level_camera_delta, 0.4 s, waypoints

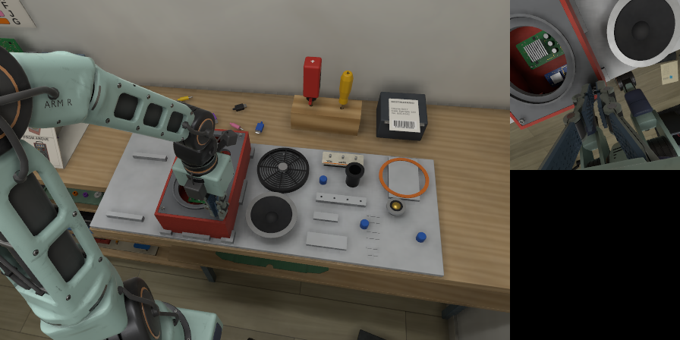R -148 730 404, 0 100 0, 94 0 -35, 7. Base. Camera 862, -7 82 57, 100 9 0

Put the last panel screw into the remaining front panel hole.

R500502500500500500493 B500500500
